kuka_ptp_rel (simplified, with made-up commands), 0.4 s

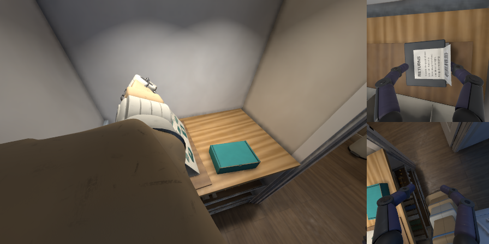R joints 113 -1 -99 104 -84 -4 -48, 408 -54 316, 42 -3 -91, -42 -89 -17, 54, tips 0 -36 146, 0 34 146. L joints -27 80 -18 28 -79 19 -63, -76 712 115, -37 -17 -91, -3 98 -17, 82, tips 0 48 146, 0 -50 146. Torso joints 632. Base. Head 72 41. Camera 41 84 689, 24 71 -66, 95 -32 0

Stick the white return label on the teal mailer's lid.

R: PTP_REL {A1 0.12, A2 0.03, A3 0.09, A4 -0.03, A5 -0.05, A6 0.14, A7 -0.06}
L: PTP_REL {A1 -5.83, A2 0.48, A3 4.60, A4 2.71, A5 1.32, A6 0.59, A7 2.17}
L: GRIP(61.8)
L: SET_thumb({thumb_x 0.0, thumb_y -5.9, thumb_z 0.0})
L: SET_index({index_x 0.0, index_y 9.7, index_z -0.5})
SET_torso({t1 -1.0})
